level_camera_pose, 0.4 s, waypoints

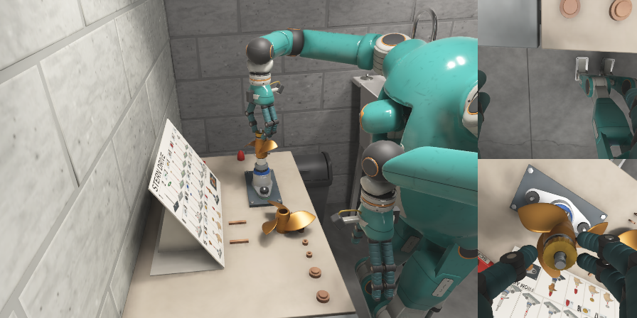R 41 449 1004, -1 100 0, 61 1 -80, 37, tips 0 -28 145, 12 26 147, -12 26 147. L 231 546 547, 0 100 0, -5 0 100, 126, tips 0 75 145, 12 -74 147, -12 -74 147. Base. Camera 1453, -3 47 88, 100 5 0
R510612501499600500561501420037t500500500i500500500m500500500 L558637387500600500495500600126t500500500i500500500m500500500 B500500500

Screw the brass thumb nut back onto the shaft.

R510612501499600500599501487037
